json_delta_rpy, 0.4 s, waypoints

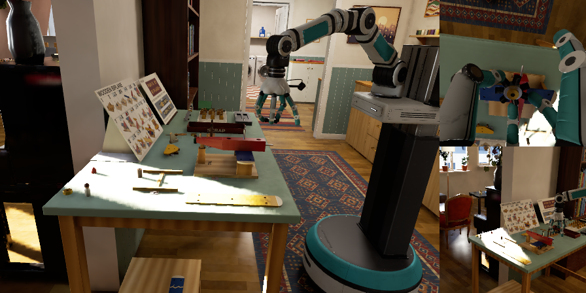R 649 350 189, 0 0 -100, 73 68 0, 49, tips 0 -31 146, 89 -29 145, 19 27 146, -20 27 146, -90 -29 145. Base. Camera 854 1422 455, -2 -94 -34, -100 0 4

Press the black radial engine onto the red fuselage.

{"arm": {"position": {"x": 0.1, "y": 0.3, "z": 0.3}, "rotation": {"roll": -0.1, "pitch": 0.0, "yaw": 0.0}, "grip": 0.22, "thumb": {"thumb_x": 0.0, "thumb_y": 12.3, "thumb_z": -4.9}, "index": {"index_x": 0.1, "index_y": 0.1, "index_z": -0.1}, "middle": {"middle_x": -7.5, "middle_y": -8.4, "middle_z": -4.0}, "ring": {"ring_x": 7.8, "ring_y": -9.3, "ring_z": -4.1}, "little": {"little_x": -0.5, "little_y": 0.4, "little_z": 0.2}}, "base": {"forward": -47.0, "left": -52.9, "turn_left": 0.0}}
